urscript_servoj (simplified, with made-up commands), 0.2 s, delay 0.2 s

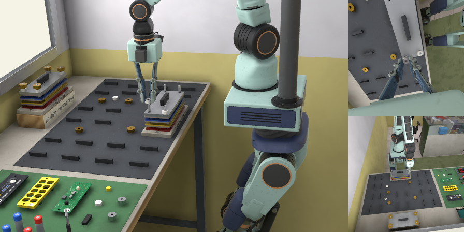R joints -44 10 -31 131 8 41 -83, 361 90 134, 0 0 -100, -100 -2 0, 19. Torso joints 393. Base. Camera -194 1584 776, 27 -87 -41, -96 -28 -5
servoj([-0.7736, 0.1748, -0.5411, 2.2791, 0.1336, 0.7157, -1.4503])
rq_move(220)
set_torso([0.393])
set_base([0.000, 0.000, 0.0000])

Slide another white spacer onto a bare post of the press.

servoj([-0.7552, 0.2111, -0.5273, 2.2903, 0.1658, 0.6739, -1.4814])
rq_move(234)
set_base([0.000, 0.000, 0.0001])
